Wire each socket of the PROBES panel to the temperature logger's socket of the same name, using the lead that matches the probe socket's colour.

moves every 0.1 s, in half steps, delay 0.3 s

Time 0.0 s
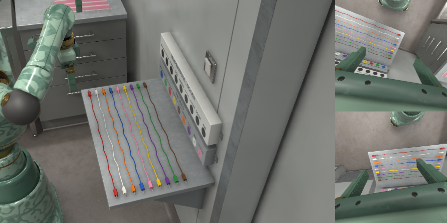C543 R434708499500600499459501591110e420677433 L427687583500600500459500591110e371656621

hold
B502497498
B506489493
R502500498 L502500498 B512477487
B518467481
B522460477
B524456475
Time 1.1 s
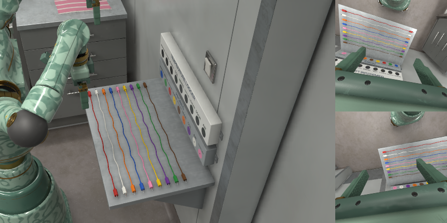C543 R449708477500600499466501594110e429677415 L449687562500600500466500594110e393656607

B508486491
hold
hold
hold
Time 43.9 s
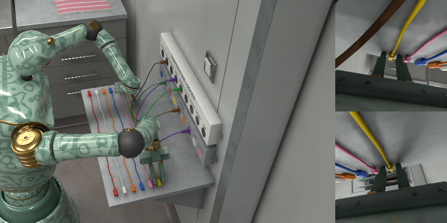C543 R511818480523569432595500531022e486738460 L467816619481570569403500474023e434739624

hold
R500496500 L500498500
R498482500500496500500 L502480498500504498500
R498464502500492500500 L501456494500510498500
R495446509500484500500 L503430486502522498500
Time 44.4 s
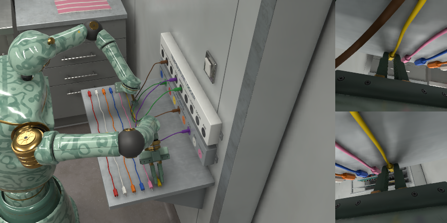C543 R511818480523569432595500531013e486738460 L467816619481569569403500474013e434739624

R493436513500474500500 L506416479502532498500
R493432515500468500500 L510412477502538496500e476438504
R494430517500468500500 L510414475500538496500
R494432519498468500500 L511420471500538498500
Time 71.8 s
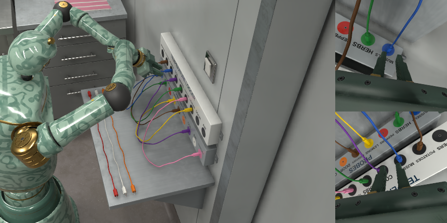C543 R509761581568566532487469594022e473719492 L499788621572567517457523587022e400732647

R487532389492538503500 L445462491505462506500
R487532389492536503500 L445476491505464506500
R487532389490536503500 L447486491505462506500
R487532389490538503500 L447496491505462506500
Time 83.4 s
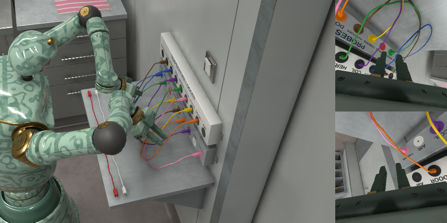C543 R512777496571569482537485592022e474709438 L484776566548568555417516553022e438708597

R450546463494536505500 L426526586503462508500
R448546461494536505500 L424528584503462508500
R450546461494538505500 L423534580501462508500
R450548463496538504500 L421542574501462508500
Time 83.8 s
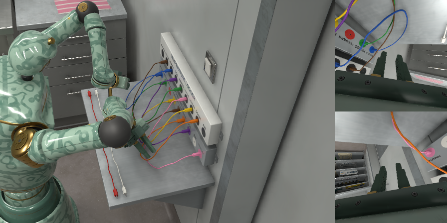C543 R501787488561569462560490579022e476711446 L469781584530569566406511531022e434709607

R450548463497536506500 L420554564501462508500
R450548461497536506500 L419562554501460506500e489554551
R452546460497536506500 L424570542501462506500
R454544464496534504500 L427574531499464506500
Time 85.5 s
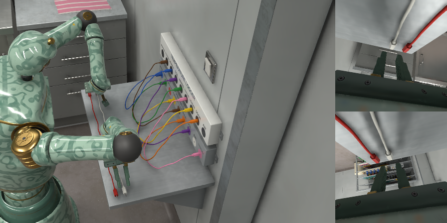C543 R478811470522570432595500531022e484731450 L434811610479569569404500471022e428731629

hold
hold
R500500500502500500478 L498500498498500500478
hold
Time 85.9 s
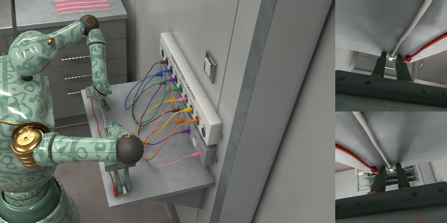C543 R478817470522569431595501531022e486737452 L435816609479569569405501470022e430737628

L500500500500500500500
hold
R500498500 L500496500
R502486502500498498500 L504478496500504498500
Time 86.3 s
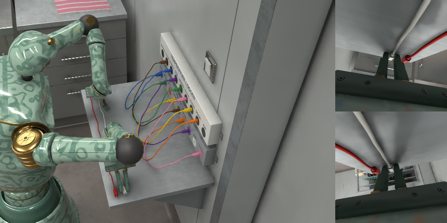C543 R478817470522570432595500531013e486737452 L435816609479570569404500470013e430737628

R506472503500494498500 L509454491500508498500
R515462509502486496500 L524428480501518494500e497446488
R525458514503478494500 L539410466503526492500
R534458519503472492500e490458501 L550410453503532490500
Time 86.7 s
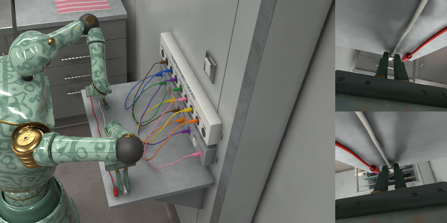C543 R479816470523569432595500532013e485736452 L435813609481570569404501472013e430735628

R536458521503470490500e490462499 L555418442501534488500
R538458520505470489500 L562430432501534488500
R536456519505470491500 L563444424501534488500
R536458519505472493500 L564460413499534488500
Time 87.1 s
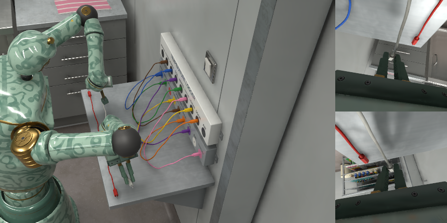C543 R485807474537569438588495547013e484727452 L444796601499569572401507492013e430722623

R536458521505472491500 L563470409497532488500
R536458521507470491500 L563476409497532490500e526492437
R538456518507470493500 L565478407497532490500e524496439
R538456518507470493500 L565478407497532488500e520496440
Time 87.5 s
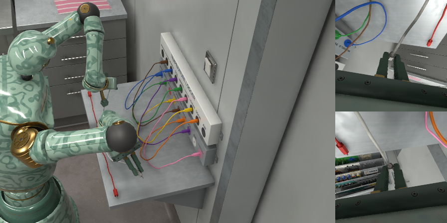C543 R493799478553569451576487564013e481719449 L457785584522569569403516516013e434712610

R538456518507470493500 L565478407497532488500e517496444
R536458519507470493500 L565480407495532488500e515502450
R536460519508472495500 L565480409493532491500e512502457
R538460520510470495500 L565478409493532491500e512508461
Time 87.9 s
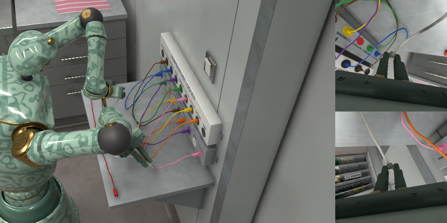C543 R501790482566568468559480578013e477713442 L471781565542567561410523537013e439710596

R536458521510470495500 L565478409493532491500e512512463
R536458519510470497500 L567480409493532491500e506500455
R538456518510470497500 L568480411493532489500e506504461
R536458519510470497500 L570486415491534491500e511518471
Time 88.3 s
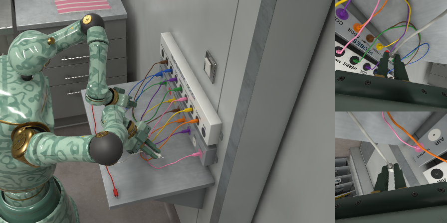C543 R509781486573567487540473588013e472711431 L484777545558567546422530555013e442710586

R536460521510472497500 L575496424491534491500e519538486
R538464520510472499500 L581514444491534491500e522550502
R540468520510470499500 L585532464491534493500e523560514
R542474520512470499500 L583548484491532493500e518554522
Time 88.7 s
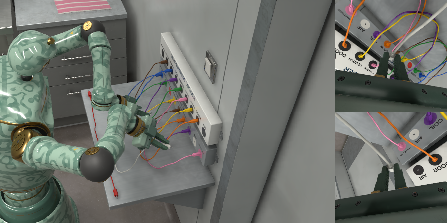C543 R517773490575566508520466592013e467714419 L498774526571565528439537570013e444712578

R542482518512470499500 L578558498491528493500e517558527
R544488518510470499500 L575560507491526495500
R546494518510470501500 L573560507492526497500
R546500518510472501500 L566554502494520499500
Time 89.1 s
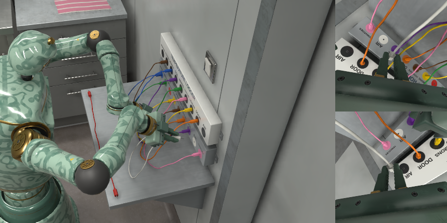C543 R526767495572564528500459591013e464719412 L515781518578562506458544579013e448723579

R544506514510474501500 L558546492496514498500
R533506509508478501500 L544534482
R523506506504484502500 L532524479
R511502505502492500500 L517512486
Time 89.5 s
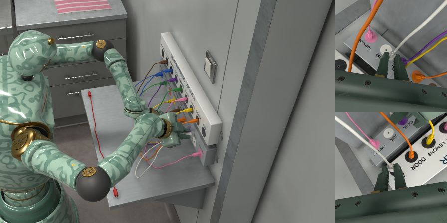C543 R536766498563562547482453586013e465724410 L530792517579561490472549583013e451736583

R502500502 L506506497
hold
hold
hold
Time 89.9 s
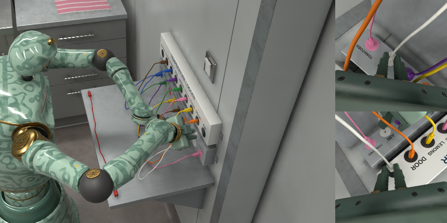C543 R540767499558560555474450583013e466727411 L536796513579560489474550583013e452743577

hold
hold
L500500502
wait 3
R500498502 L500498500
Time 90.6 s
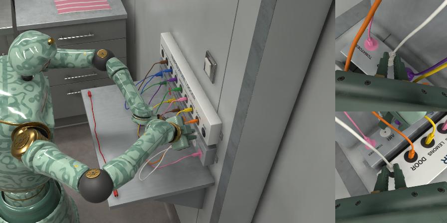C543 R540768499558560554474450583013e466727411 L536796514579560488474550583013e452744577

R504498504 L504498502
R509498505 L508498501
R511498505 L508500501
R509498505 L508500501
R508498503 L508498503
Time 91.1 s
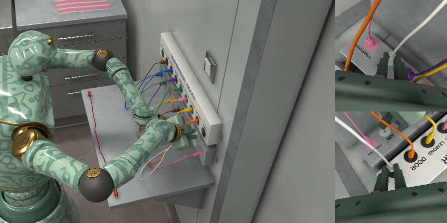C543 R541768500558560555474450583013e467727411 L537796514579560489474550583013e452744576

R508498503 L508498503
R510500503 L508500503
R510500503 L509500505500500500500
R511498505 L513500507
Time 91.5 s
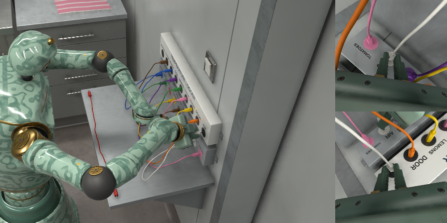C543 R543767501558560554474450583013e468727413 L539796514579560488474550583013e452745576

R513498505 L515500507
R515498505 L515500507
R515498505 L515500507
R517500506 L519500508
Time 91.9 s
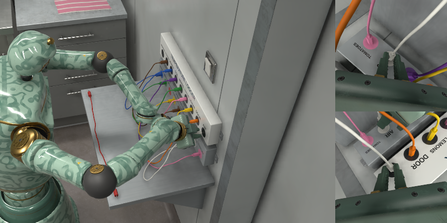C543 R544768501558561554474450583013e469727414 L540796515579560488474550583013e452745575

R521500506e505492512 L521502510
R523500508e507494513 L523502512
R525500508 L527502511
R525500508 L527502511
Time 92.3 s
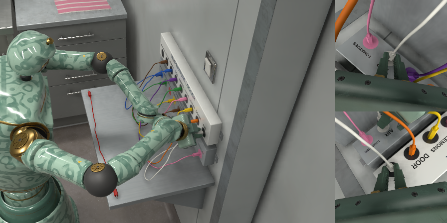C543 R545768501557561554475450583013e470727415 L541796515578561488474550583013e452746574

R527500507 L525502512
hold
hold
R510500503 L511502507
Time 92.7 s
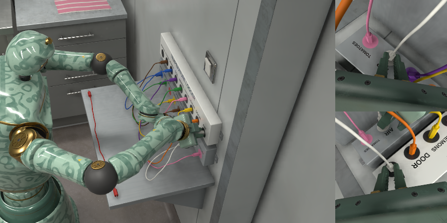C543 R546768502557562554474451583013e470726417 L542796515578561487474550583013e452747574

R498500498502502496510 L498502502500498496510
R494500499502502496509 L496502502500498498509
hold
hold
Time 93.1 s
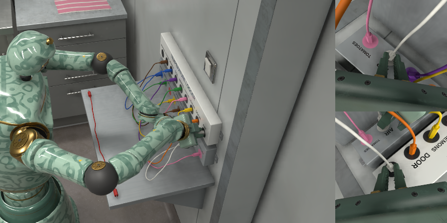C543 R546768502557561554474450583016e470726416 L542796515579561487475550583013e452746574

R498498496 L494496499
R491492491500502500500 L482486502502498500500
R480482484498506500500 L464470505502494500500
R468474477496514500500 L440450506504486502500
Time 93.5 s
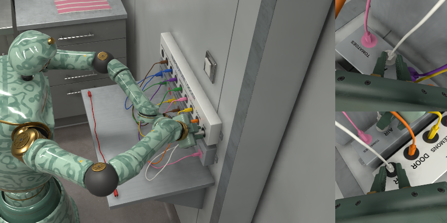C543 R546768502558560554474450583023e470726415 L541796515579560488474550582022e452746575

R461474472494522499500 L422438506506478503500
R459484470492526499500 L414434508508472503500
R455496472490528499500 L413434511509470505500
R453508474488530499500 L411438517509470505500
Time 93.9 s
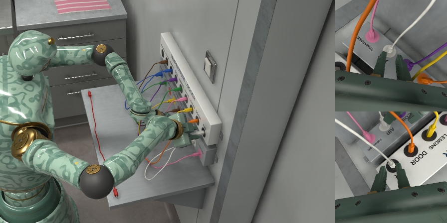C543 R541764498562561549480452585022e467724412 L532789517579561495468548582022e451739578

R451514477490530499500 L408444527509470507500
R452520479490530499500 L408458541509468507500
R450528479490530501500e504474522 L413474557507466507500
R450534481488530501500 L420492570507468509500
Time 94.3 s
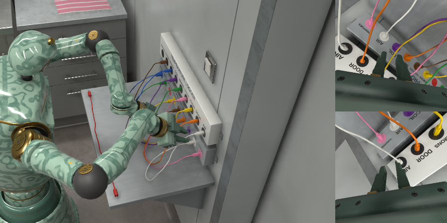C543 R532764492571563531498458591022e463721410 L514777520576563515451542576022e447721576

R448536481488530503500 L425506580507468509500e484474526
R448538483490530503500 L430514585507470509500
R450538481490530503500 L432518585507470509500
R450538481490530503500 L434518587507470509500
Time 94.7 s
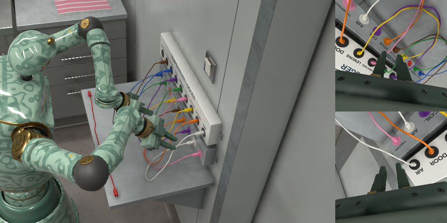C543 R522770488575565510518465592022e464716413 L497772533568565535433535565022e442709577

R448536481490530505500 L434518587505470510500
R448536483490530505500 L432518587505470510500
R448538483490530505500 L432518589505470510500
R448538481491530507500 L434518589505470510500e487500550
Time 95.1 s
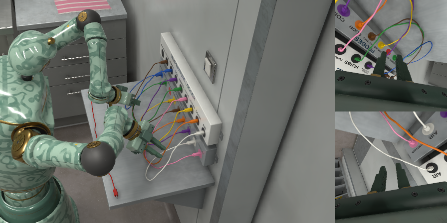C543 R511778483574566490538471588022e467712422 L483776551555567551419528551022e439705584

R450536481491528507500 L434518587503470510500e485504556
R450536481493528507500 L434518587503470512500e484506558
R448538481493530507500 L432518587503470512500
R450538481493530507500 L430520587503470512500
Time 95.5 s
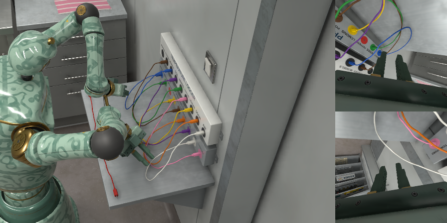C543 R500786479567568470557479579022e472709434 L470779570539568562408522534022e436704594

R450538481493530509500 L432524585501470510500
R450536481495530509500 L429532579501468510500
R450536483495530509500 L425540572501468512500
R450538481495528509500 L423550560501468512500
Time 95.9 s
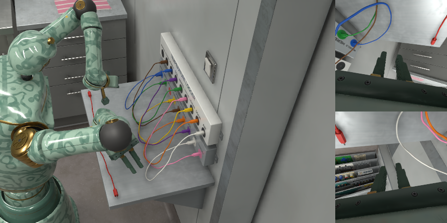C543 R490794475556569453573486566022e477713444 L456783588520569570402515514022e432705606

R450538481495528509500 L422560548499468512500
R452536481495528509500 L423568536499470510500
R456532482497526508500 L428570525499472510500
R464526485499520506500 L443558514499478508500e503562532
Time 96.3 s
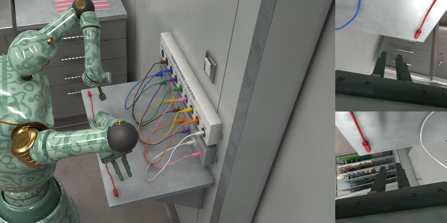C543 R479802471540569440586493550022e481720450 L441793602499569572401507491022e428710618

R475518490498516504500 L458542506499484506500
R485508495 L476522502
R496502498500502502500
hold
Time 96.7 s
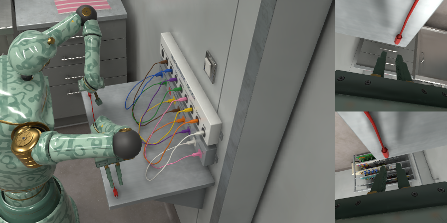C543 R471808468526569433594499534022e484729451 L428806607481569569404501473022e429723625

hold
L500500500
hold
R500504498 L500506500
